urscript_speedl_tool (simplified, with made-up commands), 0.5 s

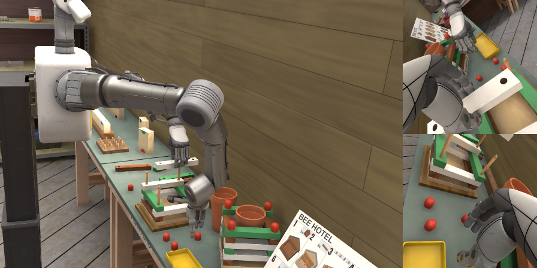R 24 813 1340, 0 100 0, 8 0 100, 41, tips 14 22 134, 25 79 135, 7 79 135, -11 80 132. L -57 698 1649, 0 100 0, -42 0 91, 27, tips 15 -28 134, 25 -71 136, 7 -71 135, -12 -71 132. Camera 926, 2 33 94, 100 -7 0

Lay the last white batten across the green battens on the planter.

right: speedl(in_tool([-0.001, -0.001, 0.001, 0.00, 0.00, 0.00]), a=5)
right: rq_move(154)
right: set_thumb([0.000, 0.000, 0.000])
right: set_index([0.000, 0.000, 0.000])
right: set_middle([0.000, 0.000, 0.000])
right: set_ring([0.000, 0.000, 0.000])
left: speedl(in_tool([0.061, -0.153, 0.033, 0.00, 0.00, 0.00]), a=5)
left: rq_move(225)
left: set_thumb([0.000, 0.000, 0.000])
left: set_index([0.000, 0.000, 0.000])
left: set_middle([0.000, 0.000, 0.000])
left: set_ring([0.000, 0.000, 0.000])
